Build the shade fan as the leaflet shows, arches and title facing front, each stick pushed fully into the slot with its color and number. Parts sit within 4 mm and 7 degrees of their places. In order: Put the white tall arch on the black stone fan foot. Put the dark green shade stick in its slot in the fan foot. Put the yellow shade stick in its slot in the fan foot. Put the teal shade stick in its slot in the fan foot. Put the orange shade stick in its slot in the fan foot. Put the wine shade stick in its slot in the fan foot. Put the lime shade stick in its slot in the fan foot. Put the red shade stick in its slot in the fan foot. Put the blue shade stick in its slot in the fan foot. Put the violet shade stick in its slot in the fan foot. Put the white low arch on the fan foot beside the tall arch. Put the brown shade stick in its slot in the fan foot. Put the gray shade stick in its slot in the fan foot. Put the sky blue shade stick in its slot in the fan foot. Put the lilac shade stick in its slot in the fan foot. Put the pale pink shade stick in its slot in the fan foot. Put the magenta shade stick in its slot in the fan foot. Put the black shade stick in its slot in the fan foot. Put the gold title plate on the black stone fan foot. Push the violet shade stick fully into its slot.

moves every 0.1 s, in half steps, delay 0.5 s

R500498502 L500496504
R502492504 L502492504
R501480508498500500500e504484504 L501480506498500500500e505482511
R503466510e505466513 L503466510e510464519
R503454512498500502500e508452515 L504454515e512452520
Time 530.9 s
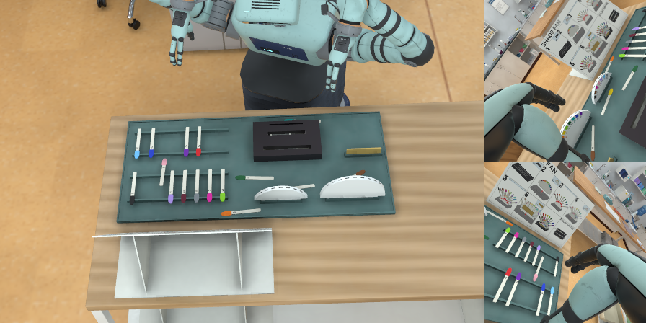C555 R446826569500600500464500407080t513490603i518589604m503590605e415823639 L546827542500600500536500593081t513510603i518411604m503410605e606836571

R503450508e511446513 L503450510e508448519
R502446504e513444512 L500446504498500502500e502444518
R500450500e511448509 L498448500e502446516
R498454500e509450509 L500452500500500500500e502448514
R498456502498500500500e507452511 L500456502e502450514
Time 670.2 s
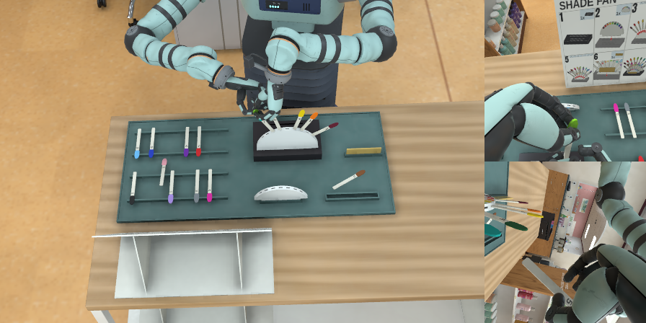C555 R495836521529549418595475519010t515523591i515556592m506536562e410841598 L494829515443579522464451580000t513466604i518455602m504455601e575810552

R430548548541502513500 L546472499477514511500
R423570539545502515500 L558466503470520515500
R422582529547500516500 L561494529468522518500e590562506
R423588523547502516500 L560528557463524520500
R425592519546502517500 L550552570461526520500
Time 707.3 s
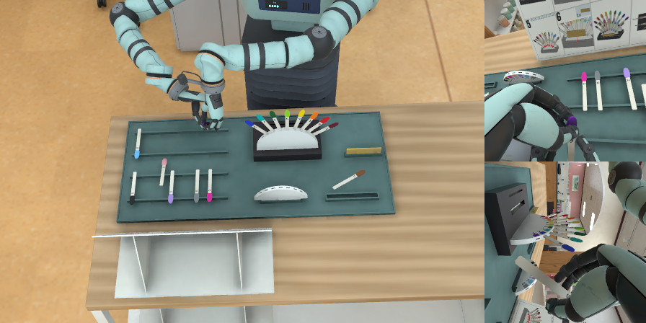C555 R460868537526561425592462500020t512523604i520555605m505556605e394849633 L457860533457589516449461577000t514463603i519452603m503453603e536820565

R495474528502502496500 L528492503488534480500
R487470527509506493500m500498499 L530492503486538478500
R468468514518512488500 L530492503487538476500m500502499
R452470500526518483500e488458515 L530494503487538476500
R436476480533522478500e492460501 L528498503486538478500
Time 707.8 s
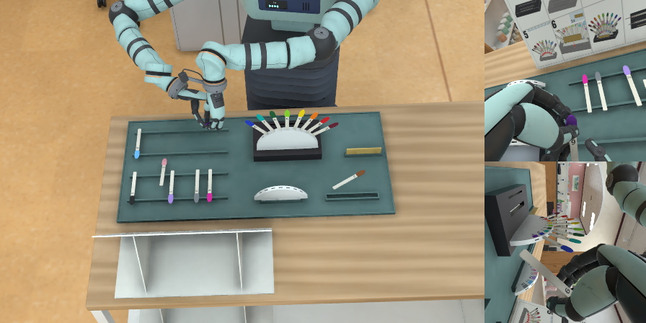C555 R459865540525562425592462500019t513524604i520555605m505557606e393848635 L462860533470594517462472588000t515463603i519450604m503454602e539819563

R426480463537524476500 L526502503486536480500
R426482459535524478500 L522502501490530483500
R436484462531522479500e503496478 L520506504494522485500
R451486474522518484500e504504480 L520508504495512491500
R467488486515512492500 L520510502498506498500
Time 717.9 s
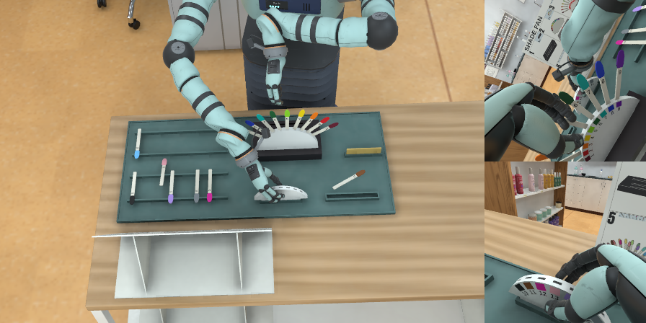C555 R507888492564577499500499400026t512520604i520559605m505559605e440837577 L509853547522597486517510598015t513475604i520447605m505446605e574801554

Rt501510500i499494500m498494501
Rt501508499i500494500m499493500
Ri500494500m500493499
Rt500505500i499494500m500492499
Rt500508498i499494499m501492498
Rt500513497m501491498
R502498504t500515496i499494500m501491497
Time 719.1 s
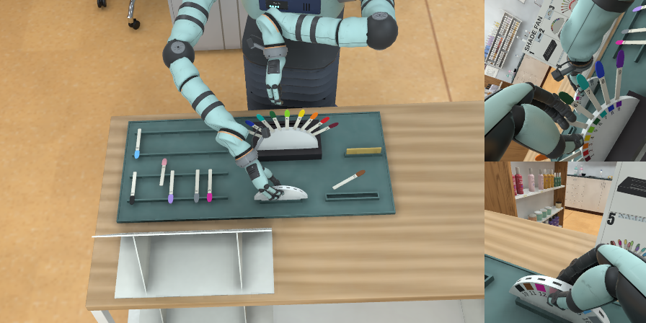C555 R507888492564577499500499400007t513529606i518550607m504549607e440837577 L509853547522597486517510598015t513475604i520447605m505446605e574801554

R502476504t497506498i500492498e500484498 L502476502502520500500
R501466506t498511496e496478498 L502462504504530498500
R495460507t498513495e490478501 L502450504506538499500
R482446516498500500500t499518494i499496499 L502442504506546499500
R467428524t501522493 L502442502506550499500
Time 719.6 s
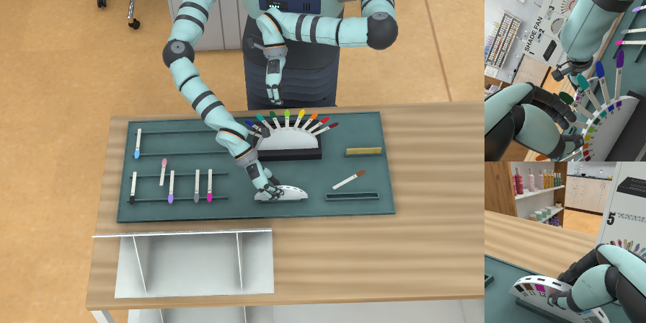C555 R507888492564577499500499400007t512528606i518548607m504548607e440837577 L509853547522597486519510598015t513475604i520447605m505446605e576801554

R452412535496498498500t501523492 L502454502506546499500
R439402543494498497500 L500470502504540498500e521544494
R433400553 L500486502504530498500
R433404559496500500500 L500496502504520498500
R436404563496498500500e436448563 L502498502500510500500
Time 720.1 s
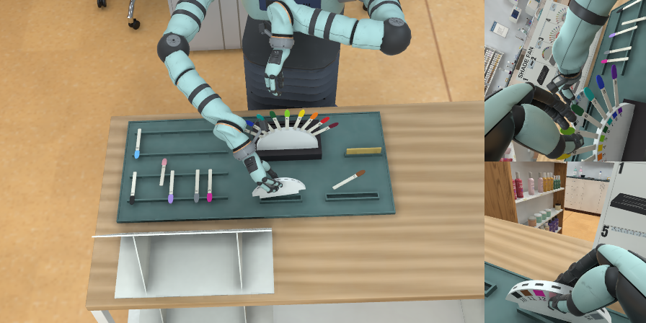C555 R503875495564577498499498400007t510527605i518546607m504548607e433827579 L509839547517597484556504583015t513475604i520447605m505446605e586807553

R442408570496498500500 L502498504
R450414583496498498500 L502498504500500500500
R463428594496498498500
R496462604496498500500
R532500604496498500500
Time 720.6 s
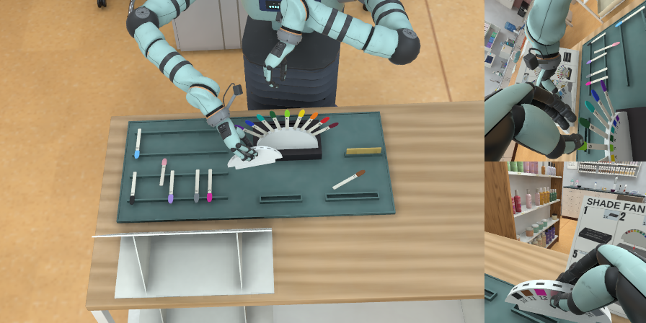C555 R485849508565576494499493400007t510529605i517548607m504550608e412812594 L509836546513598483575502566015t513475604i520447605m505446605e590814552

R562538588498498500500
R581564566498498500500
R589578549496498500500
R588584537496498498500
R585584530496498498500
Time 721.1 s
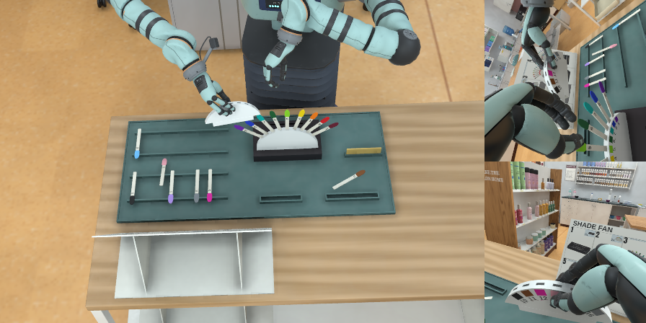C555 R480836534566575490499488401007t509529605i517548607m504550608e400803614 L509836547513598483575501566015t513475604i520447605m505446605e590815552

R580586525494500497500
R566580520
R549570514496500500500e537582474
R527556507e523556491
R509538505e510536501
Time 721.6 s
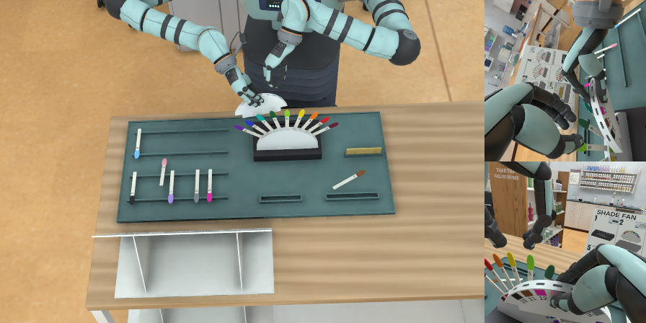C555 R503858546566574489500485401007t509529605i517548607m504550608e405822601 L509836546513598483575501566015t513475604i520447605m505446605e590815552

R502518502e502518502
R500504502e500506500
Re500498500
hold
hold
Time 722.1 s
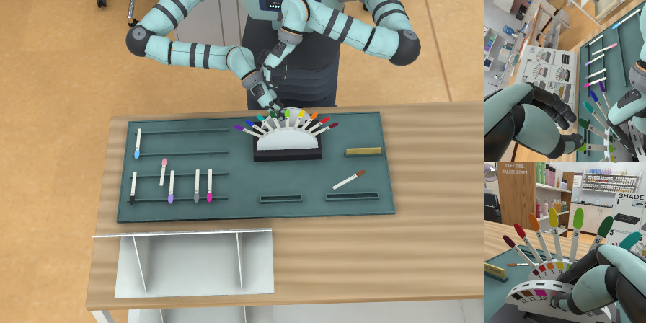C555 R514875549567573486500482402007t509529605i517548607m504550608e413842595 L509836547513598483575501566015t513475604i520447605m505446605e590814552

hold
hold
R500498500
hold
hold
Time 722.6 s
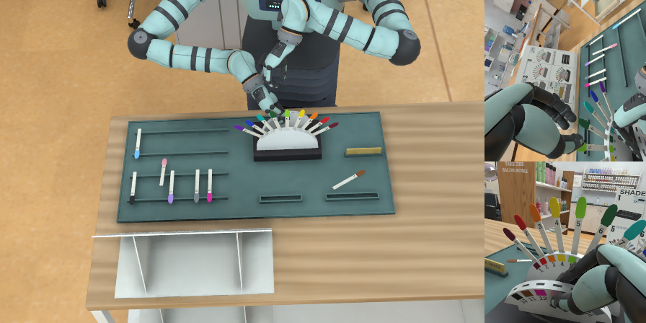C555 R514877549567573486500482402007t509529605i517548607m504550608e413842595 L509836547513598483575501566015t513475604i520447605m505446605e590814552

hold
Lt500502501i500498501m500501500
Lt499509502i499489503m499507495
Lt499521502i498477502m499516480
Lt500530499i495471499m500517466
Lt501528497i496475496m501510465
Li495485497m501502480
Lt500509498m500500492
Lm500499496
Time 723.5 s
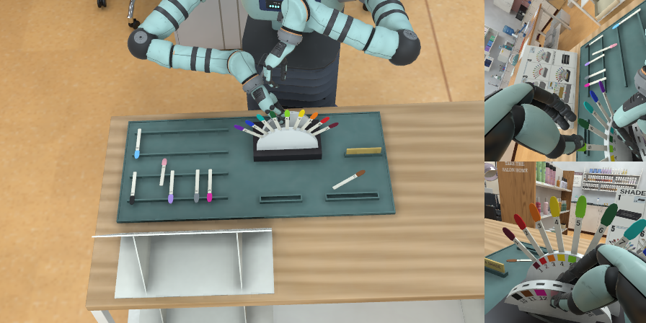C555 R514877549567573486500482402007t509529605i517548607m504550608e413843595 L509836547513598483575501566021t512479606i520440607m505450602e590815552

hold
R502498502500504500500 L506502497500506500500t500491500i499505501
R502500502500508498500 L516514486502514500500t500488497i499509498
R502500502502512498500 L528522471504526498500t500488494i500512492
R502500500502514498500 L538524454504536498500t500488488i500509489
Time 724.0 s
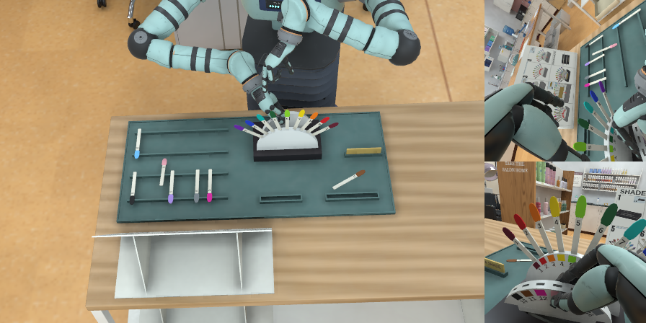C555 R514877549567573486500482402007t509529605i517548607m504550608e413843595 L509836547513598483575501566060t513510603i514412604m505464566e590815552

R504500500502514498500 L545526441504542498500t500488489i500509487e541584515
R504502502502514498500 L550526431506546499500t501488493i501510493e530578518
R502502502502512498500 L551526427506548497500t501490496i501511496e520560514
R500500502502512498500 L551526427504550496500t501490499i501509499
R500502502502510498500 L551530429504550496500t500495500i500501500
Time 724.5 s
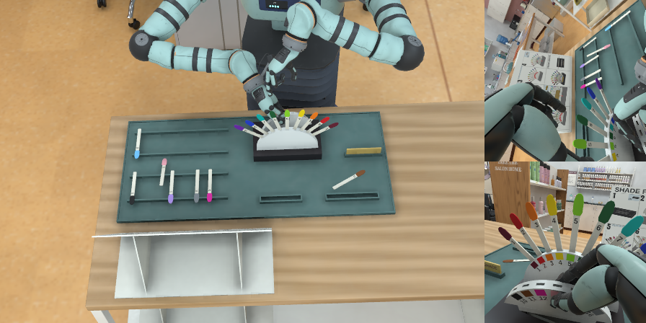C555 R513878549566573482493483402007t509529605i517548607m504550608e414846595 L513840542511598483584499554041t513498600i513425601m505463563e598826553

R500502502 L554534434504550496500t500499499i500501499m500500498
R500502502 L557542442504550496500t500502500i501504500m500500499
R500502504 L556550452504550498500t500501500
R500502504 L555560462506550497500t500497500m500500501
R497500506 L556566472504550496500i500502500
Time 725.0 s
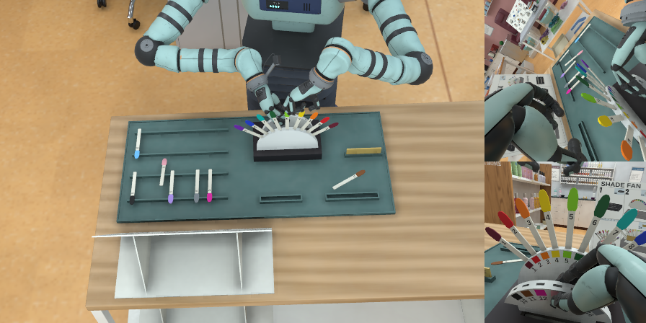C555 R514879548565572476480486403007t509529605i517548607m504550608e417851595 L529849519505599487600496506017t514481591i514439591m505463563e603841556

R495498507 L552570484504550496500t500499500
R497498506e496492502 L547576493505550495500t500499499i500503499m500500499
R500500502506500501500e501486494 L542578501505550495500t500499500i500501500m500501500
R501502494514500502500e504478486 L536578506504548496500t500499500i500501500m500501500
R501500492514500502500 L527574509504544496500t500497500i500502500m500500498
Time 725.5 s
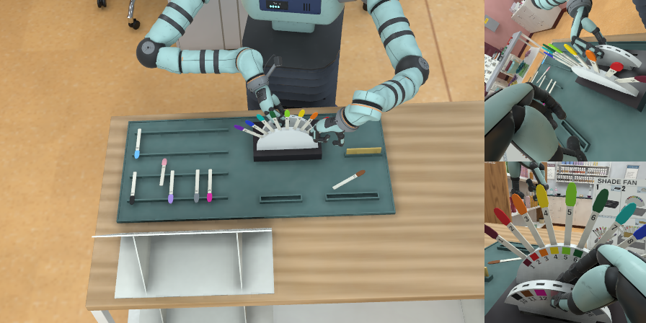C555 R514881549565572476480486403007t509529605i517548607m504550608e417852595 L544865506499600492591497458014t514480590i515443591m505463562e600844556

R500498498508500501500 L517562508503538494500t501500500i500501500m500499500
L509548507501528494500t501499500i500499500
L503534506500516496500
R502496502 L501520506m500500501
hold
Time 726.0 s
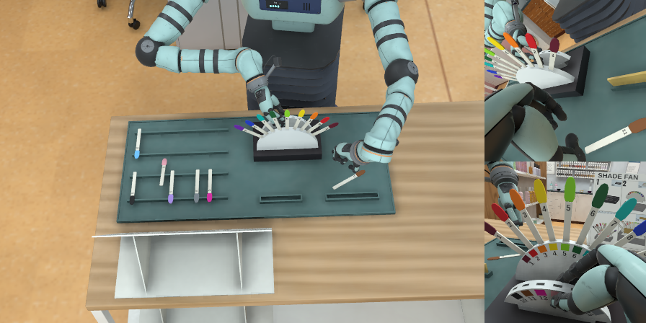C555 R513881548565574480479492402007t509529605i517548607m504550608e417848594 L555885506498600498566500425011t514478590i515445591m505464562e591846555

hold
hold
hold
hold
hold
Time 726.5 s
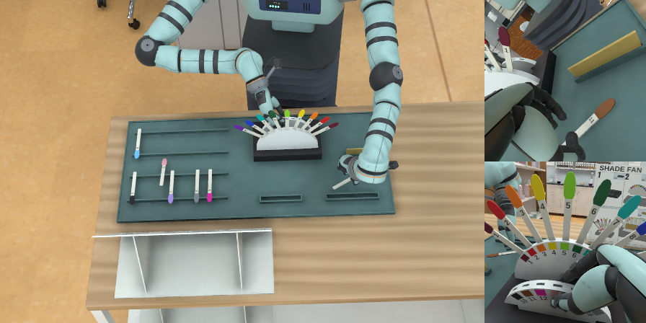C555 R513881548564574482479494402007t509529605i517548607m504550608e417848593 L556897506500600500551500414010t515477590i515444591m505463562e584847555

L499494506
hold
L501494506
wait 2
R500500498506500501500 L500510504500502502500
R503504494512500501500 L498524504502502502500
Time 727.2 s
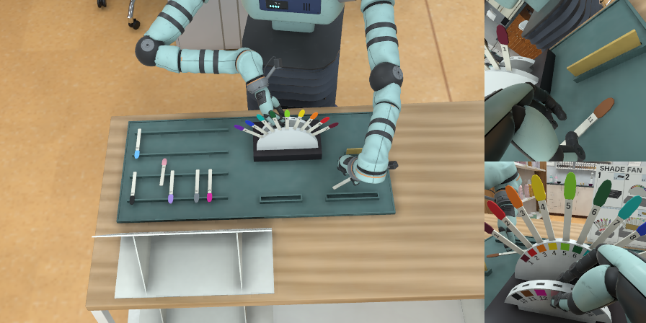C555 R513881548564574482479494402007t509529605i517548607m504550608e417848593 L556897507500600499551499414010t515477590i515444591m505463562e584847555

R503506494512500503500 L498524504502502500500
R500506498510500503500 L499516506
R500504500 L501506508
R502502500504500500500
Li500500501
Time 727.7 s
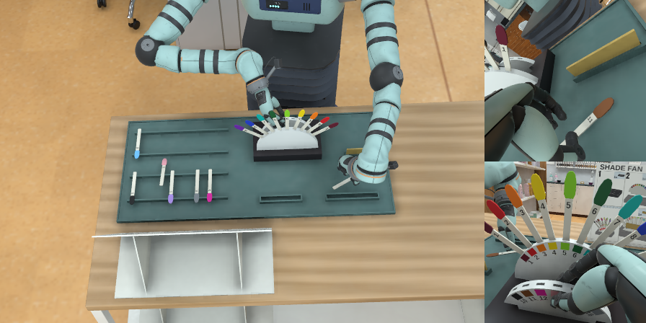C555 R514882547564575485479497402007t509529605i517548607m504550608e418847592 L556899506499600500551500414010t515477590i515444591m505463562e581846555

L501498506
hold
hold
Rt500504499i500495499m500493497 L503498508t499500500i499499501
R500498502t500501500i500498500m500497499 Lt499500501
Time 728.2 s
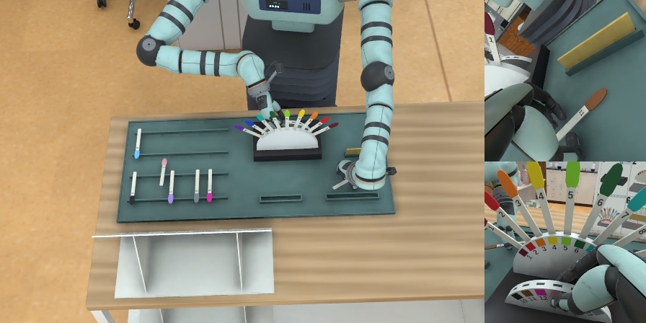C555 R514884546563577490479504402007t509529605i517548607m504550608e419845591 L556902506499600500550501413010t515477590i515444591m505463562e578845554

R494490503t500499500i500501500m500501500 L505498509
R485480504i499502500m500502500 Li499499502
R483474506t500500499i499503500m500503500
R483474506t500499499i499503500m500503499 Lt501501500i499499502
R485470504t501496499i499506500m500504499
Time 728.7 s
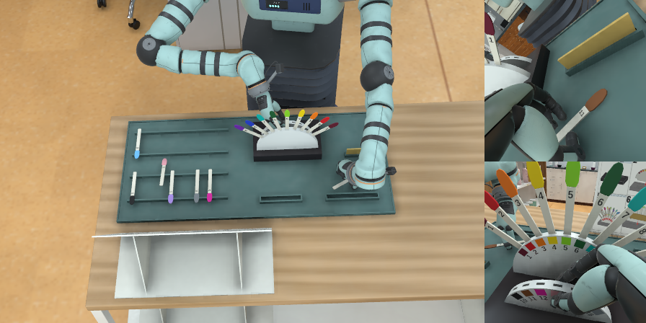C555 R514884546563577490479504402008t509528605i518547607m504550608e419845591 L556902507499600500550501413010t514477590i515445591m505463562e579846554

R490466503t502491499i501511499m500507498 Li499498501
R498466502t502494500i502508499m501506499
R504468500t502497500i503505499m501503499 Li499497501
R504480500i502501499
R502492502
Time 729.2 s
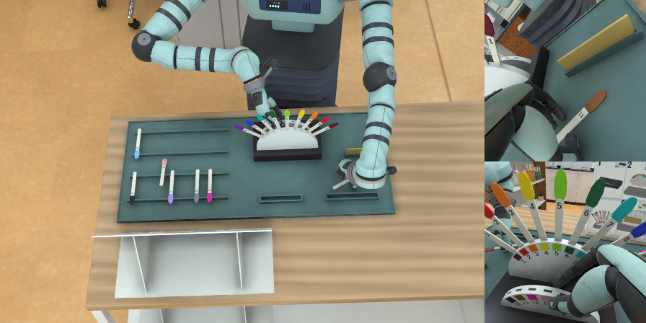C555 R510879547563577490479504402013t509526605i517550607m504553608e415840593 L556902507499600500550501413010t514477591i514445592m505463562e579847555

Rt501500500i501499500
Li499497502
Lt500497500i500501501
Lt500495500i500504501
hold
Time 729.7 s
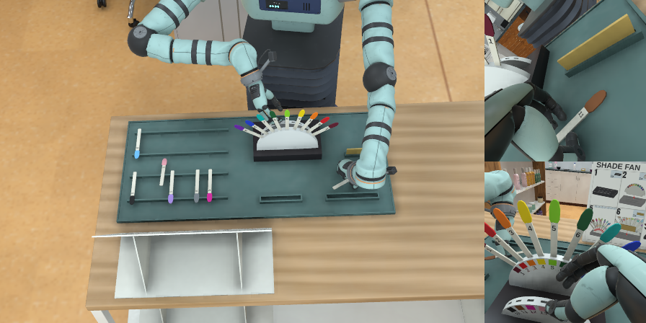C555 R509872547563577490479504402025t512520604i520558605m505559606e414836592 L556902507499600500550501413010t514477590i514445591m505463562e579847555

Li500505500
Lt500498500i501505500
Li501505500
Lt500499500i501505500
Lt500498500i500505500
Lt500497500i500505500
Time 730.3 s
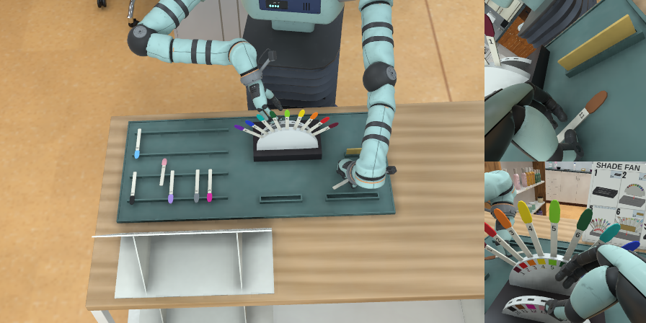C555 R509872547563577490479504402025t513520604i520558606m505559606e414836592 L556902507499600500550501413005t514473591i515447592m505463562e579847555

Lt500499500i500501500
Lt500499499i500502499m500500499
Lt501498498m500500497
Lt501497498i501504498
Lm500500497
Lt500497499m500500497
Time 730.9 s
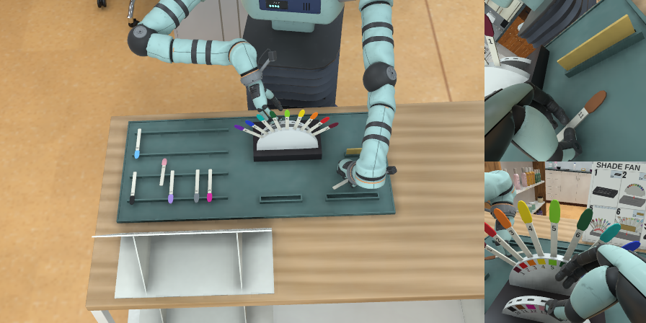C555 R509872547563577490479504402025t513520604i520558606m505559606e414836592 L556902507499600500550501413001t514471590i515452591m505463561e580847555

hold
hold
Li500503499m500500498
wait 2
R509488505492496501500t500505500i500496499m501495499e502496496 L502490504
R519476508482490500500t500506499m500496498e504500496 L502482504
R529464511472484499500t500501500i500497500m500497500e506508497 L502478502
R539458515466480500500t500502500m500499500e511512493 L504476502
R543454513460478499500t501510498i499496499m500495499e515514490 L502476504
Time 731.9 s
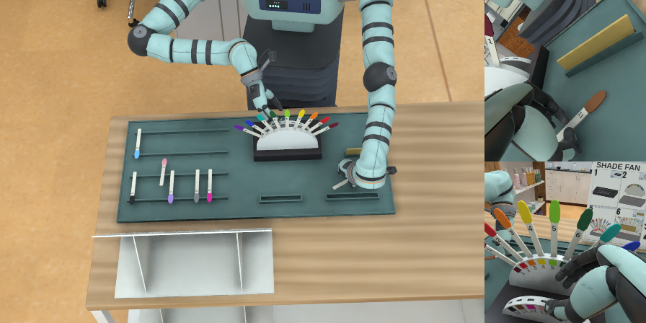C555 R509872547563577490479504402025t513520604i520558606m505559606e414836592 L556902507499600500550501413001t515471590i515452591m505463556e580847555

R547450512458476499500t501500500i500499500m500499500 L500476504498496502500
R549450512456476499500t501508498i499495499m500495499 L500472498497488510500
R551450512456476499500t499496501i501501501m500502501 L501462492496480516500
R551450512456476499500t499497501 L496452485495472522500
R549450512456476499500e520502488 L491440477493464525500
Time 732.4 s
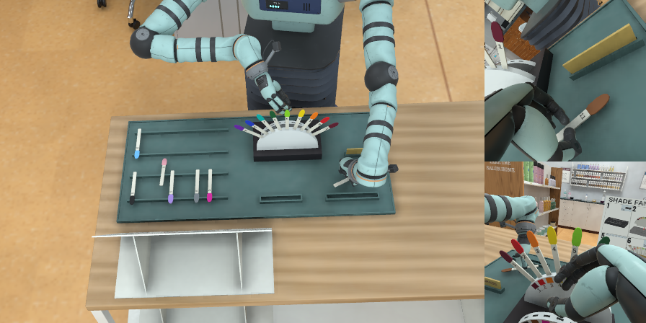C555 R518863549565573479495477403015t513526604i520554605m505554605e417838590 L557898506499600500550500413001t514471590i515453591m505463556e581845554

R547450514456474499500i500501500m500501500e518496488 L487432472493460525500
R545450515456474499500e518498488 L483424472493456525500
R540448519458476497500e515500490 L478414481493454523500
R533448524458476497500e511498493 L478404497496452520500e542522517
R518452534456474499500 L482404530500452518500
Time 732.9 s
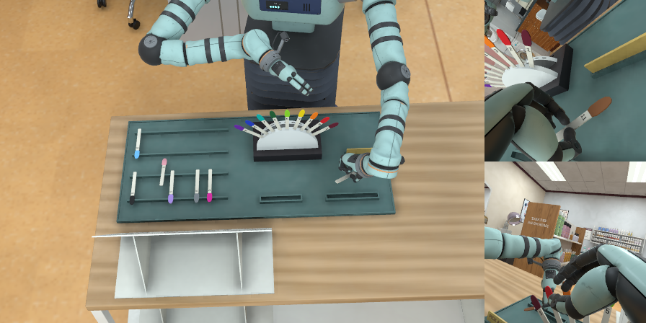C555 R532849552572561466516439422014t513526604i520553606m505554605e423840587 L555887501485599494568506426001t514471590i515453591m505463556e591846555

R503456543456476499500 L489408563504454515500
R493462545460478499500 L494420588509458511500
R489468541466480498500 L498436602515462508500
R497474530474484499500 L501446609523468507500
R504478517482488500500e502506500 L505452609529474507500e560486535
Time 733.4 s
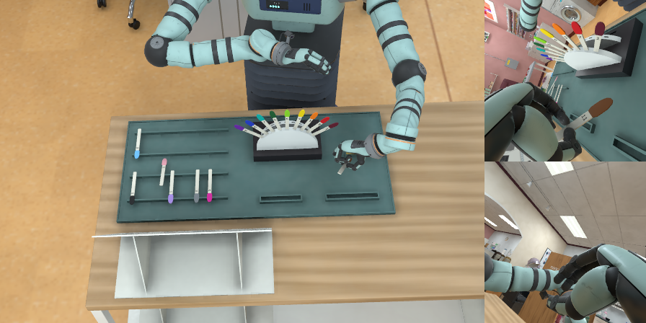C555 R542834558582544462531412464015t513525604i520553605m505554605e426839584 L549860500472594479592520466001t514471590i515453591m505463556e604851560

R505486507490494499500e504504498 L510456608538480506500e555478533
Re502504500 L510458606541486507500
L509458598543492509500
L506458585541496511500
L503462561533500508500
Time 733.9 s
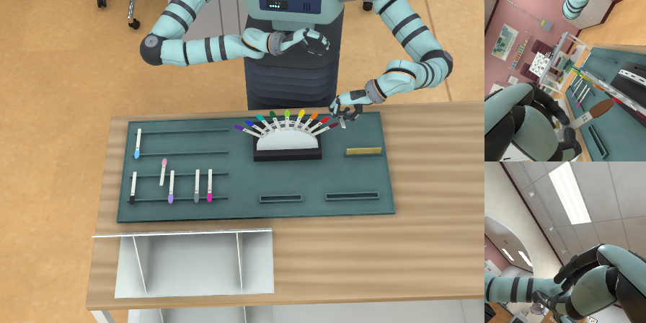C555 R541827566587535464534406492015t513525604i520553605m505554605e423841587 L550845526473595484596527499001t514471590i515453591m505463556e625852572

L500470536525502507500
L498482518516502504500
hold
hold
hold
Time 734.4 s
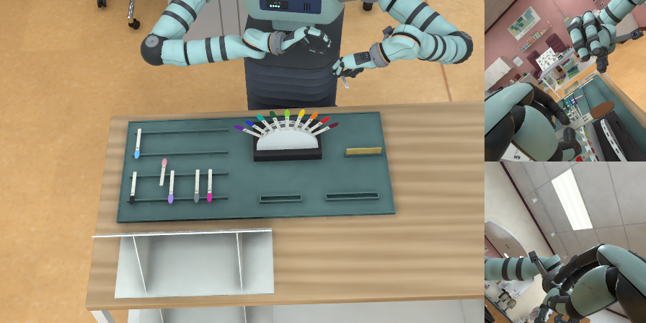C555 R542827566587534465534406493015t513525604i520553605m505554605e423841587 L552834550466593515593531518001t514471590i515453591m505463556e637843579

hold
hold
R497496506 L498498502
hold
L498498502
hold
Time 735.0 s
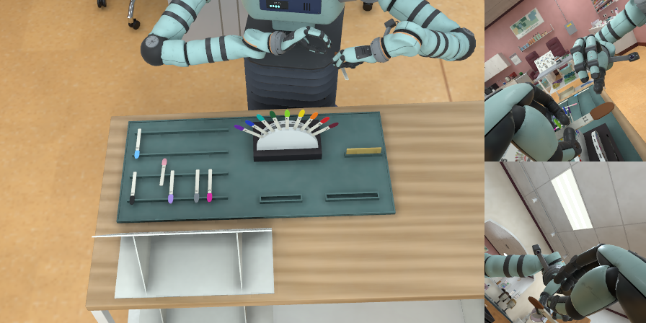C555 R542827566587534465534406493015t513525604i520553605m505554605e423841587 L552832553465591522593532519001t514471590i515453591m505463556e637842580

hold
R502504502492500499500
R506512501484500498500
R506514499480502498500
R508516499478502499500
R514514498482500500500
R519510494486500498500
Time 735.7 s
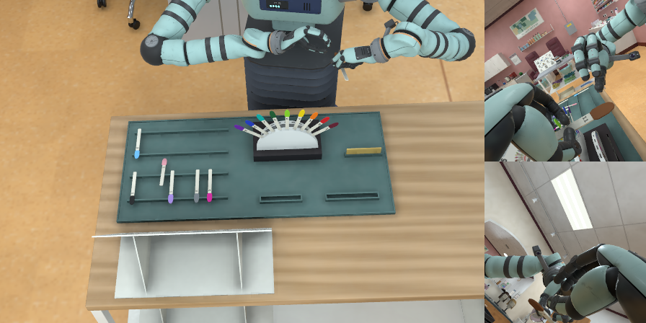C555 R542827566587532463533406497015t513525604i520553605m505554605e423842587 L552832552465591522593532519001t514471590i515453591m505463556e637843579

R523506493
R523504493e523506489
R515500496e513500491
hold
hold
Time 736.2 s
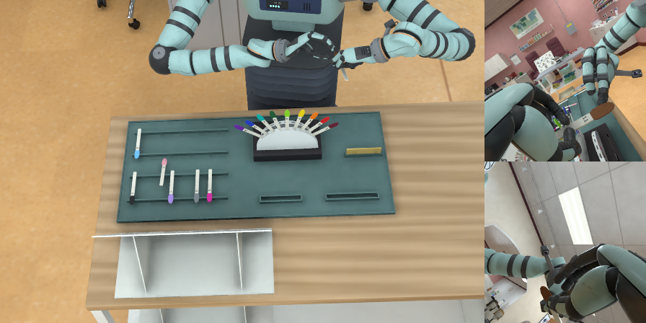C555 R546831565587525458532406512015t513525604i520553605m505554605e428855588 L551832552465591522593532519001t514471590i515453591m505463556e637843579

hold
Rt500501500i499499500m499498500
Rt500504499i499497499m499497499
Rm499497499
Rt500504499i499497499m499497498
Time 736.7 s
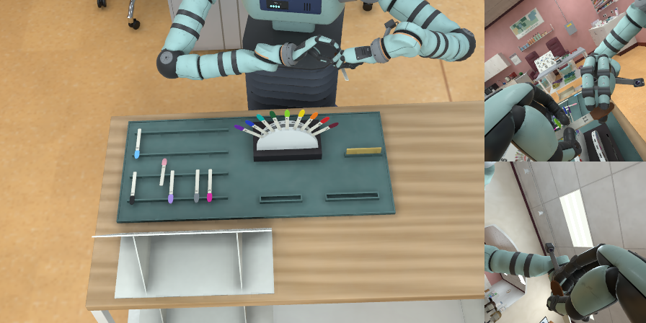C555 R549832563587524458532406512015t513525604i520553605m505554605e432855587 L552832552465591522593532519001t514471590i515453591m505463556e637843579

Rt500503500i499497499m499497499
Rt500503500i499497499m500497499
Rt501503500i499497499m500497499
Rt501504499i500497498m500497498
Rt501504499i500497499m500497498
Rt501504499i500497499m500497498
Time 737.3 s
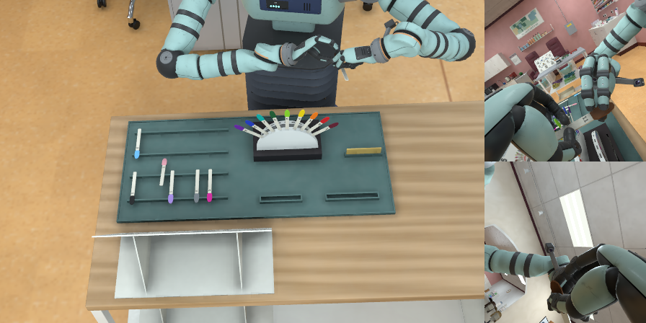C555 R549832563587524458532406512006t513530604i518549604m503549603e432855587 L552832552465591522593532519001t514471590i515453591m505463556e637843579

Rt500504499i500497498m500497498
Ri500497498
Li501504498
Ri499498500 Lt501500503i500500503m500501503
Lt500511511i499487512m499500518
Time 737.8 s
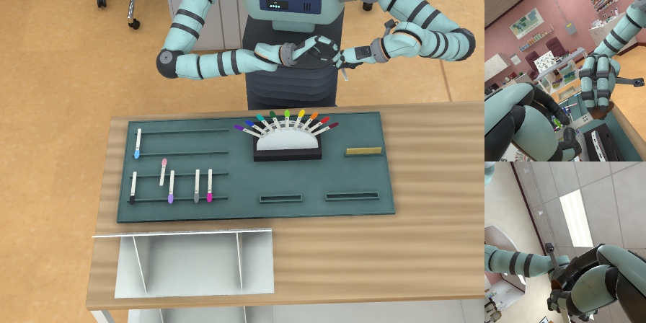C555 R549832563587524458532406512000t514533603i518546603m504546602e432855587 L552832552465591522593532519001t514471590i515453592m505463556e637843579

Lt495526514i499470514m499481541
Lt498533510i504464509m498459545
Lt500527503i503473501m500453531
Lt501518499i504487499m501466511
Li503496499m502483500
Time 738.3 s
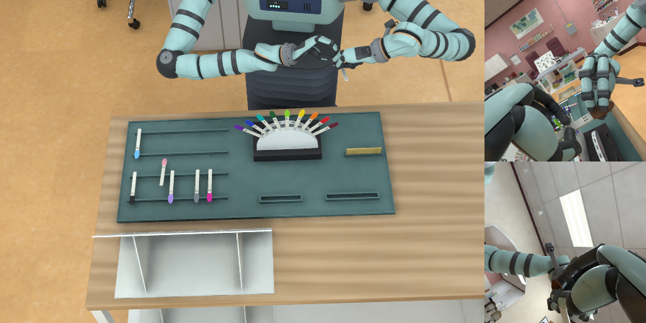C555 R549832563587524458532406512000t513533603i518546603m503545601e432855587 L552832552465591522593532519002t515473594i515450596m505465560e637843579

Li502497499m501489499
hold
hold
L504484500t500495501i500503501m500503500
R498498504 L508470497500498500500t500489501i500511501m500510500
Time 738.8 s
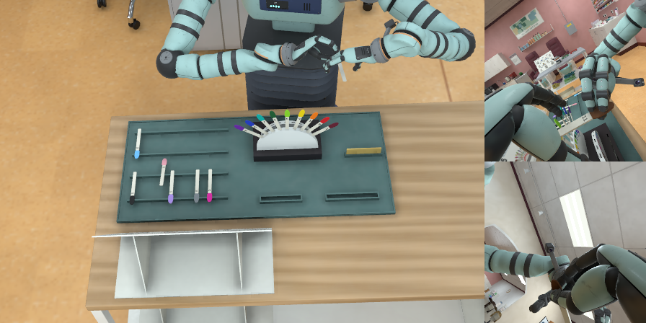C555 R549832563587524458532406512000t513533603i517546603m504544600e432855587 L552832552465591522593532519081t513509604i519413605m505418605e637843579

R496502502508504501500 L511466495504494500500t500486501i500516501m500513501
R494506503518510504500 L507466493508492501500t500487500m500513500
R495508511528514505500 L494464485514484502500t500489500i500511500m500512500
R494512517538518506500 L478466479522474503500t500488500i500512500m500512500
R493518511543520509500e504456484 L459476473528466501500t500487500i500512500m500512500
